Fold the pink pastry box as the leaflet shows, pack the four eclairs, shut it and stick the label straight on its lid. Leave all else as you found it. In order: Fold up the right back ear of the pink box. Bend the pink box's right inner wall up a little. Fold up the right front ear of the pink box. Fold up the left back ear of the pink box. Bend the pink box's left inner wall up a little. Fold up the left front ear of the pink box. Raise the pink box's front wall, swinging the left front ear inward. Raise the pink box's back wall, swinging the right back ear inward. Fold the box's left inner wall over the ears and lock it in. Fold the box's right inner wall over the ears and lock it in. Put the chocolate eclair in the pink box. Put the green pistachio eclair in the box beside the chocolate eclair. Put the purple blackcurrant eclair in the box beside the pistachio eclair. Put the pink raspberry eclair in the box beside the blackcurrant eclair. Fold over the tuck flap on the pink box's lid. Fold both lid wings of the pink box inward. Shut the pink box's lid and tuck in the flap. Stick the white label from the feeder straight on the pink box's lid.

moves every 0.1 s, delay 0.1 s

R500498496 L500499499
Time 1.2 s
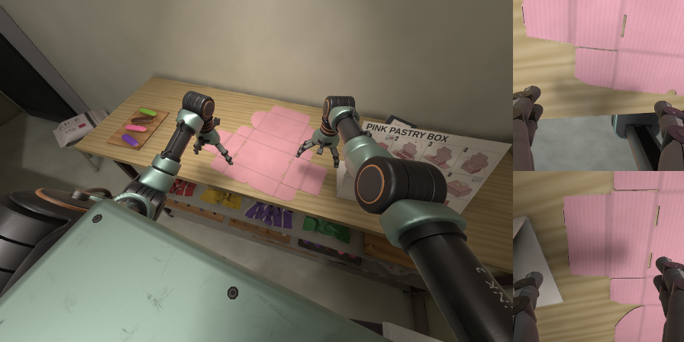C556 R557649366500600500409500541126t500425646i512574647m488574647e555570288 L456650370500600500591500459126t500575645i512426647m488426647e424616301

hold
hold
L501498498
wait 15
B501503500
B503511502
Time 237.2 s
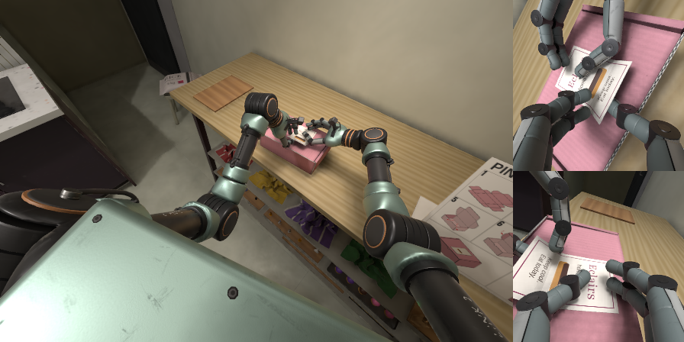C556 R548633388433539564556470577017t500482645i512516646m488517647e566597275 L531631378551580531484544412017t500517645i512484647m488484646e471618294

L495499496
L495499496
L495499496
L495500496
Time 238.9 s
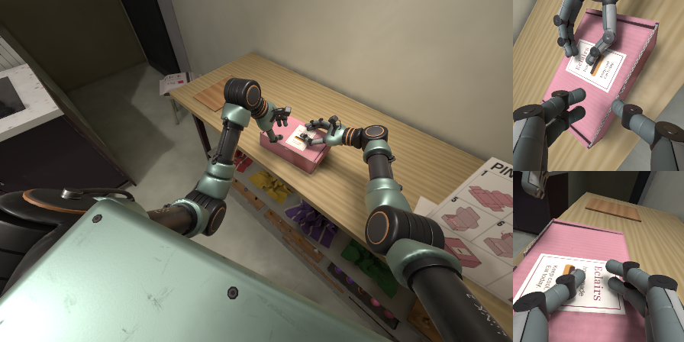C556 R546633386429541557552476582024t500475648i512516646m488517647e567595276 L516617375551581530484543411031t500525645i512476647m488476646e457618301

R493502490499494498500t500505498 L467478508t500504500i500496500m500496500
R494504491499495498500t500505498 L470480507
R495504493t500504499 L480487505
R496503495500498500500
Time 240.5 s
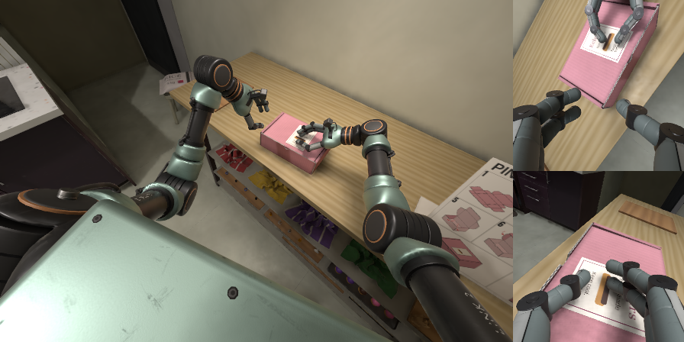C556 R541629377421546542533475591019t500481646i512517647m488517647e566598274 L502609379551581530484543411040t500529645i512472647m488472647e443614308

R531473478494513505500
R534474477493514506500t500497500i500503500m500504500
R534476478493513507500
R535476478494513508500t500497500i500503500m500503500
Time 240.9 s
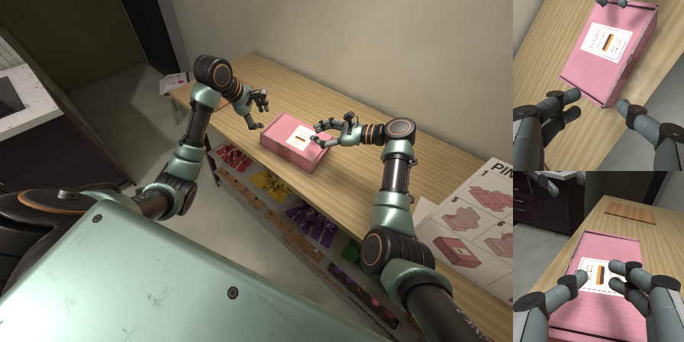C556 R554618369428545552552485584025t500478646i512520647m488520647e569608264 L502609379551581530484543411040t500529645i512472647m488472647e443614309

R535477478494513508500
R533478478494513508500i500502500
R521484486496508505500m500501500
hold
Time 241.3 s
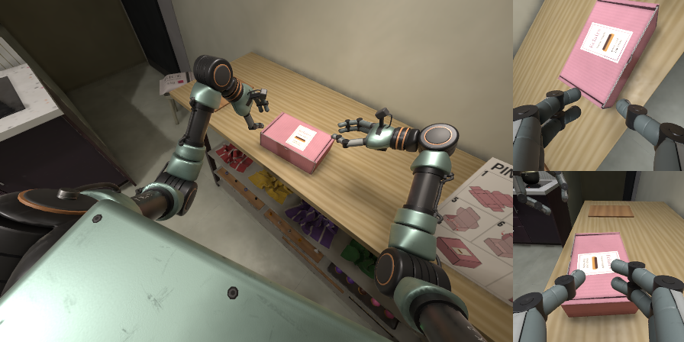C556 R568609360433543561567499574029t500476646i512523647m488522647e576612257 L502609379551581530484543411040t500529645i512472647m488472647e443614309

R500499499
hold
hold
hold
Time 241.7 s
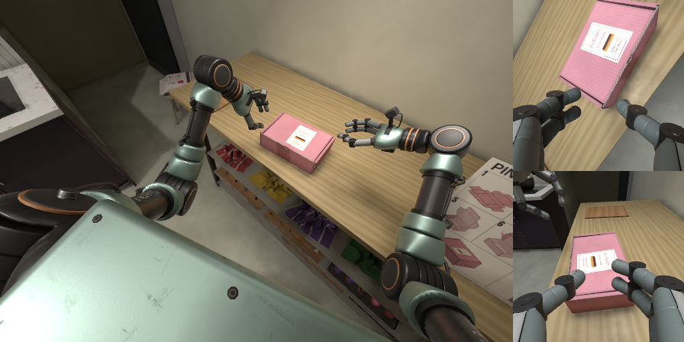C556 R569608360433543561568500574030t500476646i512523647m488523647e576612256 L502609379551581530484543411040t500529645i512472647m488472647e443614309

hold
hold
hold
hold
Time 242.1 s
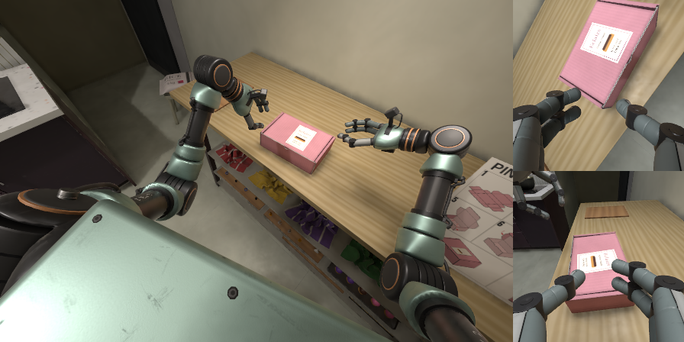C556 R568608360433542561568500574030t500476646i512523647m488523647e576612256 L502609379551581530484543411040t500529645i512472647m488472647e443614309

hold
hold
hold
hold
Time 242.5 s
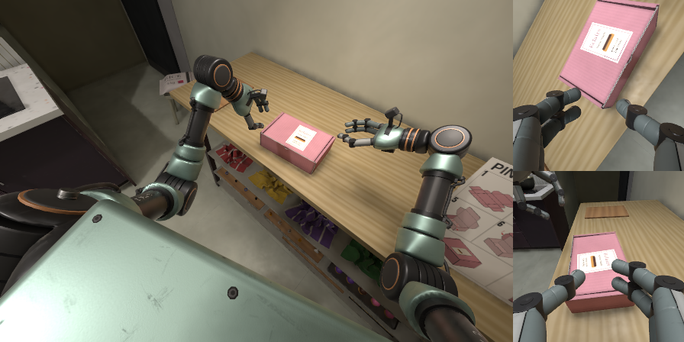C556 R568608360433542561568500574030t500476646i512523647m488523647e576612256 L502609379551581530484543411040t500529645i512472647m488472647e443614309

hold
hold
hold
hold
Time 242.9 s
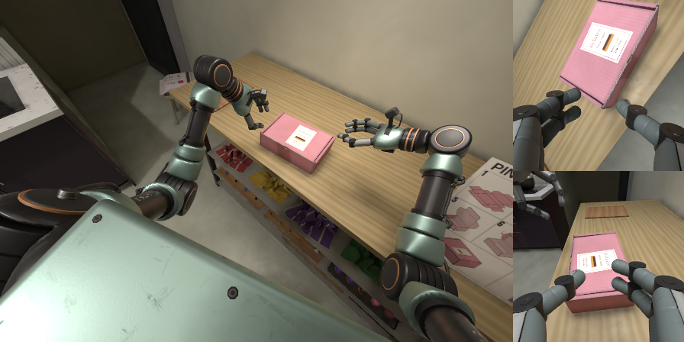C556 R568608360433542561568500574030t500476646i512523647m488523647e576612256 L502609379551581530484543411040t500529645i512472647m488472647e443614309

done
